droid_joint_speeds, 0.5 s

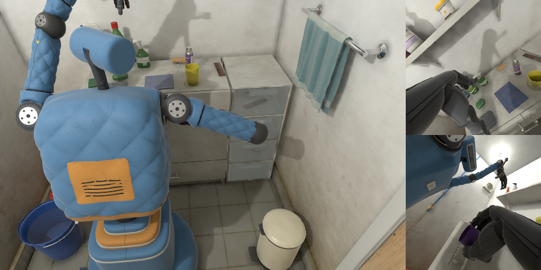R joints -12 68 1 110 -11 65 66, 393 -263 724, 13 86 -49, 13 48 87, 41, tips 18 18 124, 26 76 125, 6 75 124, -14 43 56. L joints 160 -9 -76 40 -87 110 -128, 526 -49 1214, -5 0 -100, -100 0 5, 96, tips 17 13 122, 29 -106 123, 6 -107 125, -18 -107 121. Torso joints 128. Camera -639 -290 1501, 75 -5 -66, -8 -100 -2

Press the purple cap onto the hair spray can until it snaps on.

[0.20, 0.06, 0.33, 0.21, 0.08, 0.09, -0.12, 0.72, -0.003, 0.000, -0.001, 0.000, 0.000, 0.000, 0.000, 0.000, 0.000, 0.000, 0.000, 0.000, 0.00, 0.00, 0.00, 0.00, 0.00, 0.00, 0.00, 0.00, 0.000, 0.000, 0.000, 0.000, 0.000, 0.000, 0.000, 0.000, 0.000, 0.000, 0.000, 0.000, 0.000]
